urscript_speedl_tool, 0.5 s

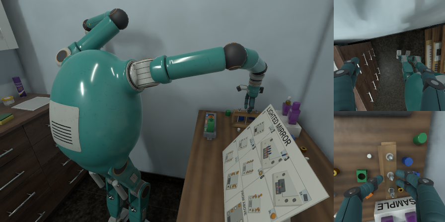R 444 440 894, 3 99 13, 24 -13 96, 26, tips 0 -22 146, 12 21 147, -12 21 147. L -464 240 1186, 0 100 0, 88 0 -48, 126, tips 0 75 145, 12 -74 147, -12 -74 147. Base. Camera 559, -1 45 90, 100 3 0

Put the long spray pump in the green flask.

speedl(in_tool([0.000, -0.001, 0.007, 0.00, 0.00, 0.00]), a=5) # right
rq_move(221) # right
set_thumb([0.000, 0.010, 0.000]) # right
set_index([0.000, -0.010, 0.001]) # right
set_middle([0.000, -0.010, 0.001]) # right
speedl(in_tool([0.000, 0.000, 0.000, 0.00, 0.00, 0.00]), a=5) # left
rq_move(0) # left
set_thumb([0.000, 0.000, 0.000]) # left
set_index([0.000, 0.000, 0.000]) # left
set_middle([0.000, 0.000, 0.000]) # left
set_base([0.000, 0.000, 0.000])
